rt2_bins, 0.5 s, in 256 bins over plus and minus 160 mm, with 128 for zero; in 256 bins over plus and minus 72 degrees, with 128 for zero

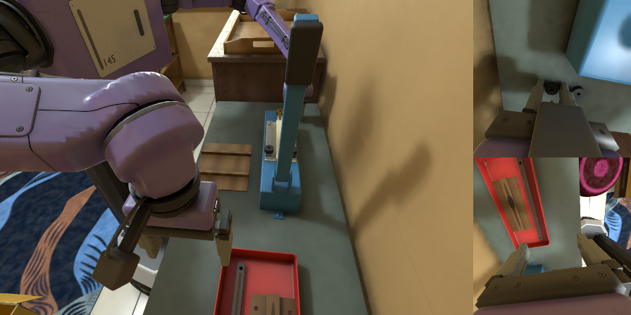R 482 -328 196, 0 0 -100, -96 -29 0, 94. L 488 337 15, 0 0 -100, -96 -29 0, 33. Base. Camera 624 -451 524, -32 67 -67, 91 40 -4

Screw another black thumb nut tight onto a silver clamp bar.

0 128 128 128 128 128 128 0 128 128 136 128 128 128 205 128 128 128
